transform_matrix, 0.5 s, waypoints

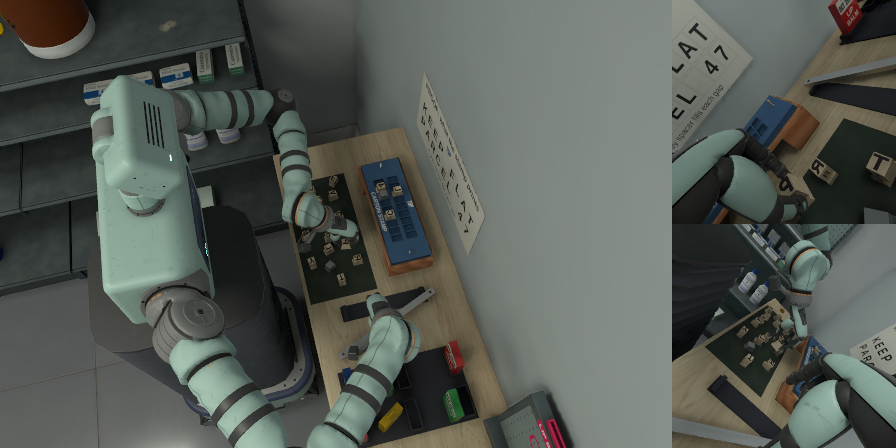R 398 -235 178, 0 0 -100, 9 100 1, 60, tips 13 -11 103, 13 88 104, 5 36 63. L 392 3 72, 1 0 -100, -98 19 -1, 6, tips 13 -25 104, 13 -52 105, 5 -37 56. Base. Camera 276 -570 1321, 7 45 -89, 97 -24 -4
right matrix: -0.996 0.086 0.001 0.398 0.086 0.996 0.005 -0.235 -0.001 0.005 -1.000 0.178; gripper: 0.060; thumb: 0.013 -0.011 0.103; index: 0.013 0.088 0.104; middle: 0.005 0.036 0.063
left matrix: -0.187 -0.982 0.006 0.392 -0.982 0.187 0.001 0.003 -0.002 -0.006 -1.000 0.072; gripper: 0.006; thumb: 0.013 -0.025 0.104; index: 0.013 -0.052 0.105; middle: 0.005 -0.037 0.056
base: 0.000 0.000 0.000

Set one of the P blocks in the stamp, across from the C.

right matrix: -0.996 0.086 0.001 0.398 0.086 0.996 0.006 -0.235 -0.001 0.006 -1.000 0.178; thumb: 0.013 -0.010 0.103; index: 0.014 0.089 0.104
left matrix: -0.083 -0.997 0.000 0.488 -0.997 0.083 0.003 0.029 -0.003 0.000 -1.000 0.113; gripper: 0.000; thumb: 0.014 -0.037 0.101; index: 0.015 -0.040 0.102; middle: 0.006 -0.037 0.054
